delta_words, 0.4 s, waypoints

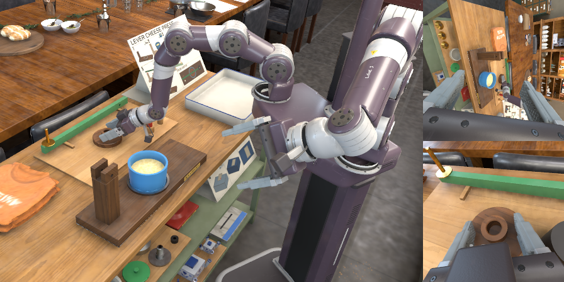R -303 899 1268, -82 56 8, 10 0 100, 68. L 95 493 638, -73 59 35, -35 -76 55, 94. Base. Camera 947, 5 58 81, 100 -9 0

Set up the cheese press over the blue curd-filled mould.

R down 1 close 37 L right 0 tipaway 0 B500500500
